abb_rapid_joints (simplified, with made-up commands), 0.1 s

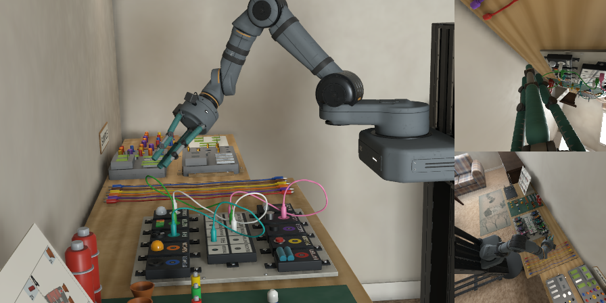R joints 19 9 35 118 73 55 -49, 678 -51 130, 60 52 -61, -67 -10 -74, 23. Torso joints 711. Camera 596 1640 515, -5 -98 -21, -100 6 -3
MoveAbsJ [18.6,9.1,35.2,117.9,73.5,55.4,-48.6], v10, fine, tool0;
g_MoveTo 22.9;
Set_torso [711.4];

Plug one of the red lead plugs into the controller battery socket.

MoveAbsJ [14.9,14.4,38.6,120.2,89.9,55.6,-64.4], v300, fine, tool0;
